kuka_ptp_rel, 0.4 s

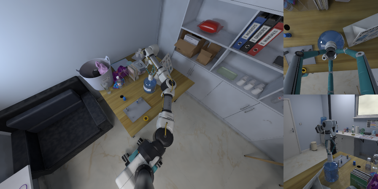R joints 96 60 -73 52 78 -107 118, 567 -686 328, 0 0 -100, -62 -78 0, 34, tips 0 -23 198, 21 12 199, -20 11 199. Torso joints 363. Base. Head -43 57. Camera 55 -60 1124, 39 -36 -85, -68 -73 0

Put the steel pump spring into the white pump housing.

PTP_REL {A1 -0.90, A2 0.36, A3 0.22, A4 0.67, A5 0.19, A6 0.59, A7 0.33}
GRIP(18.9)
